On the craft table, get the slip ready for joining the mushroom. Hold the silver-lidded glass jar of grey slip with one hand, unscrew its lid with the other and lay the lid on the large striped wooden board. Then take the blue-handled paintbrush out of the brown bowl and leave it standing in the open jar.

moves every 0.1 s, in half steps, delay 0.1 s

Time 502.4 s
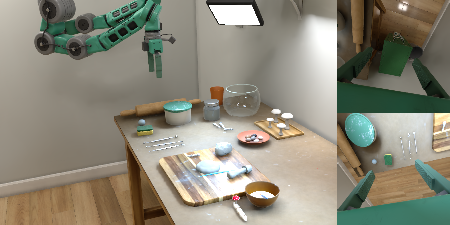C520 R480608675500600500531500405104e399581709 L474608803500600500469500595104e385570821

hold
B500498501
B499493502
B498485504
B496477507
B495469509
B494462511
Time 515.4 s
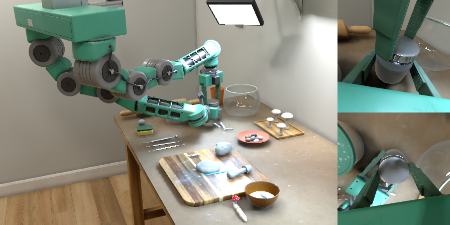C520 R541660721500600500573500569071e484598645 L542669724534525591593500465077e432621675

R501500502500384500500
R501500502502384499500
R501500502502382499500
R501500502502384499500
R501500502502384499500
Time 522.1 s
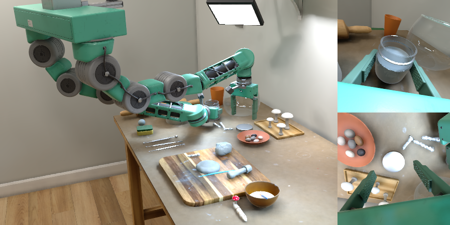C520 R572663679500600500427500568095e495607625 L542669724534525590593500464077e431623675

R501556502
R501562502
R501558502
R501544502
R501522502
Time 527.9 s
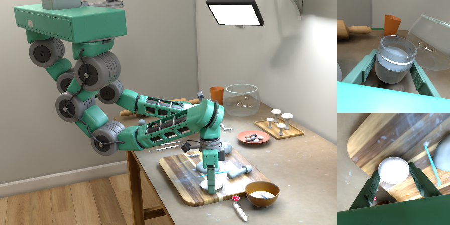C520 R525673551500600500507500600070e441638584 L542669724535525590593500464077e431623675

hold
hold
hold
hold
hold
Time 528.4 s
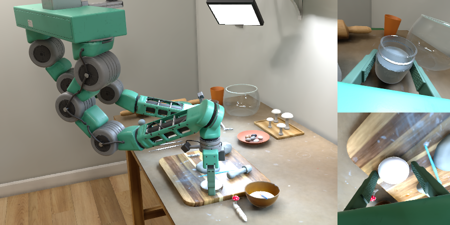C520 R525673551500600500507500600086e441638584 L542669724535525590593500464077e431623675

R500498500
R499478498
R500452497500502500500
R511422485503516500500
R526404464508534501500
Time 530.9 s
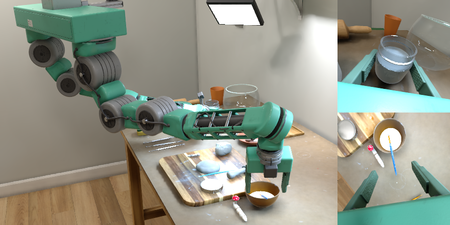C520 R559652506503594535600500493086e486605544 L542669724534525591593500464077e431622675

R506562528
R503556525
R500544517500500500460
R501524509500500500460
R502508503500500500460
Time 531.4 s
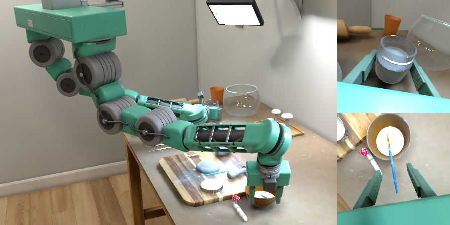C520 R560665512502594535600500494057e485615548 L542669724535525590593500464077e431622675

R503498500502500499460
R500500500502500499460
R500500500500500500465
R500500500
hold
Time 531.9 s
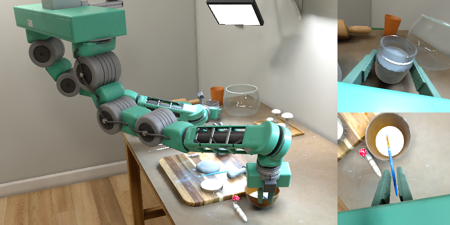C520 R560665512502594535600500494012e485616548 L542669724534525590593500464077e431622675

hold
hold
R500472500
R500440503
R506400508499500498500
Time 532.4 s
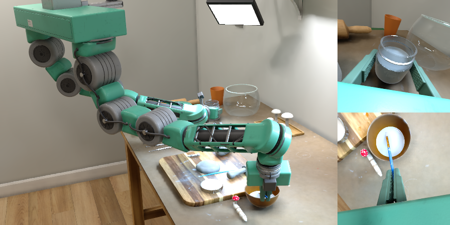C520 R560662512502594535600500494003e485615548 L542669724535525590593500464077e431622675

R509386526499498498500
R520388558496494498500
R529410590495490496500e501442546 Le500502500
R537446616492488496500
R543470627492486496500
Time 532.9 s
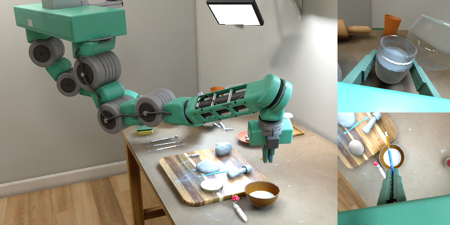C520 R564638525503595532600497499003e486602553 L542669724534525591593500464077e431623675

R544490636492486496500e507514561
R544494636493486493500e508516559
R539498635491486494500e503514559
R533500637491486494500e503510559
R525498637491486494500e498508558
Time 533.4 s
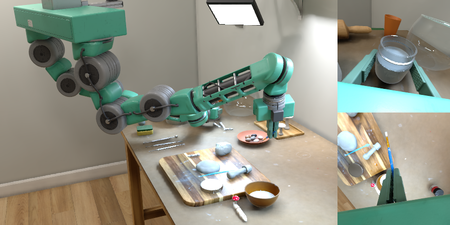C520 R575635558504597524599494511003e487604568 L542669724534525590593500464077e431623675

R515500637491484494500 Le503494500
R505498640491484494500
R501496640489484495500
R493498641489484495500
R489498639489484495500
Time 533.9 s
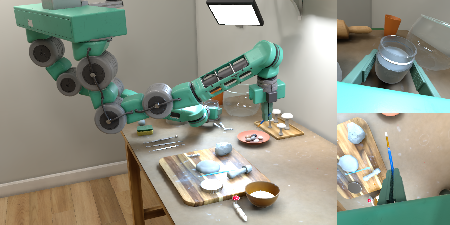C520 R577635592505599516596491525003e486606583 L542669724534525590593500464077e431623675

R485498639490484497500
R483498641490484497500
R481494640490484497500
R477496638490484497500
R474496638490484497500
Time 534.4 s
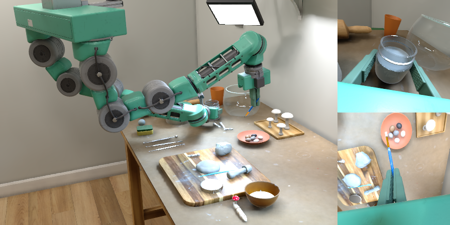C520 R573634627507599508592491538003e485607597 L542669724534525590593500464077e431623675

R473496636490484497500e499482563 Le500502500
R471494637490484497500
R468494637490484497500
R467496638489484498500
R467496638489484498500
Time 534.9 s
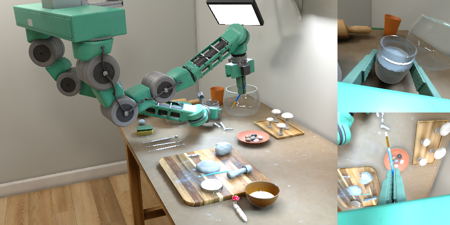C520 R566633660508600499585493551003e485603613 L542669724534525590593500464077e431623675

R467496635489484498500
R466496633490486497500
R466494623492486499500
R468494612493486500500
R475496592494488499500
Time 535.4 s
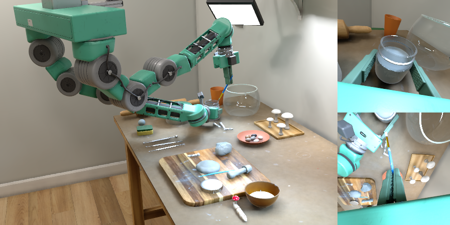C520 R558632693510599491578498562003e487594632 L542669724534525590593500464077e431623675

R481498576494492499500
R489500543497496500500
R496498518
hold
hold
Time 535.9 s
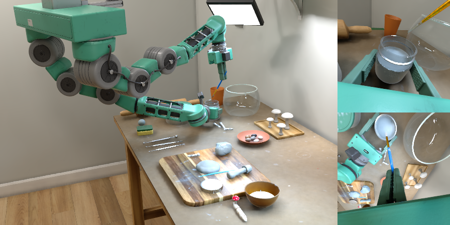C520 R554631705510599488575500566003e487586643 L542669724534525590593500464077e431623675

hold
hold
R498514501
R495532506
R488552511
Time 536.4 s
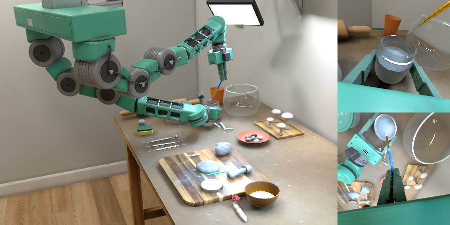C520 R554633706510599488575500566003e487587643 L542669724534525591593500464077e431623675

R486562515
R486570515
R487570517
R488562514
R489554513
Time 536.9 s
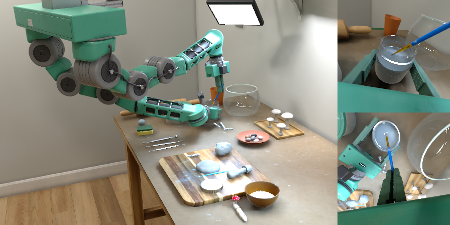C520 R551649709510599488575501566003e485595644 L542669724534525590593500464077e431623675

R491540509
R495526506
R498514504
hold
hold
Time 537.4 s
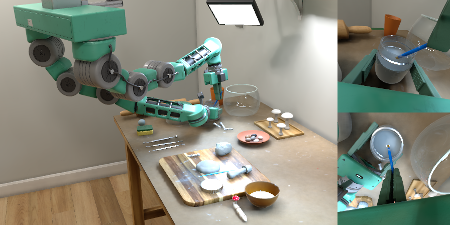C520 R550656711510599488575500566003e484600644 L542669724534525590593500464077e431623675

hold
R500500500500500500526 L500500500500500500517
hold
hold
hold
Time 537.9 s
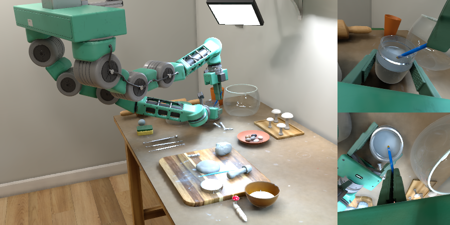C520 R550656711510599488575500566006e484600644 L542669724534525591593500464077e431623675

hold
hold
hold
hold
R500488500 L496498491
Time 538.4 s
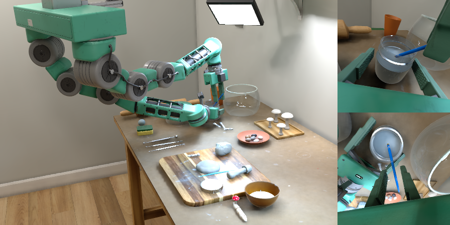C520 R550656711510599488575500566032e484600645 L542669724534525590593500464094e431623675

R497468502 L490494473e486516491
R493438500 L481490447e476526480
R485416496e497484500 L475482424e471522474
R481404487 L471478412
R472408476 L473474411
